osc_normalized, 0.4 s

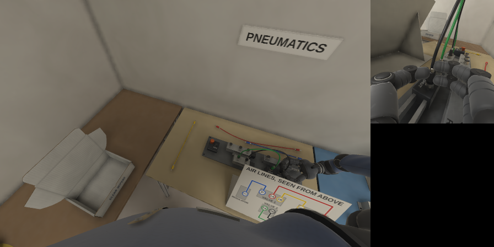R 424 -562 86, -4 99 -14, 99 6 11, 5, tips 0 -16 158, 15 11 159, -15 12 159. Base. Camera 126 -7 924, 60 2 -80, 2 -100 -1

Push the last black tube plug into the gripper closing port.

[-0.002, -0.004, 0.029, 0.000, 0.000, 0.000, 1.00, 0.000, 0.000, 0.000, 0.000, 0.000, 0.000, 0.000, 0.000, 0.000, 0.000, 0.000, 0.000]
